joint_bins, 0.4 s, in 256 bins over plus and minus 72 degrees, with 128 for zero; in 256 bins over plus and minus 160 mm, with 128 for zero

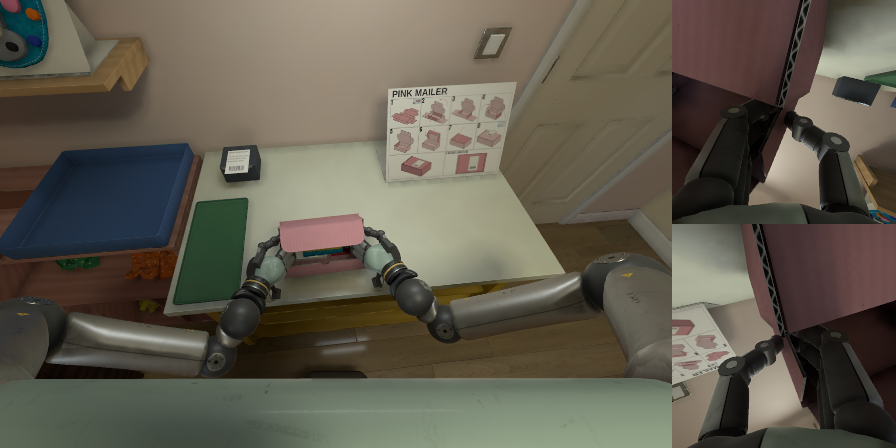R joints 51 41 -122 110 63 -30 -34, 527 -67 100, 87 43 -23, -40 90 16, 0, tips 0 -8 143, 23 6 146, 0 7 146, -23 8 147. L joints 37 46 -112 114 75 -30 -46, 501 142 102, 95 -22 -23, 18 97 -17, 0, tips 0 8 144, 23 -6 147, 0 -7 146, -23 -8 147. Torso joints 794. Base. Head 0 55. Camera 126 0 710, 57 0 -82, 0 -100 0

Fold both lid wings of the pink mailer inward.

127 128 128 127 129 129 127 1 128 127 129 128 127 128 128 128 128 128 127 128 128 128 128 127 129 129 127 0 128 128 128 128 128 128 128 128 128 128 129 127 128 128 128 128 128 128
